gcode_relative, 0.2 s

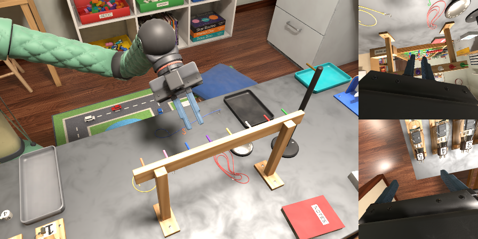R 885 54 178, 0 0 -100, 0 100 0, 110. L 676 770 145, 81 8 -58, 14 93 33, 17. Camera 1036 585 586, -63 26 -73, 40 92 -1

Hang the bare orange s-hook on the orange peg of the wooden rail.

T1 G91 G1 X0.0 Y-0.1 Z0.0
T2 G91 G1 X-15.0 Y3.6 Z-13.4 A-0.7 B8.5 C-0.6 S17.3
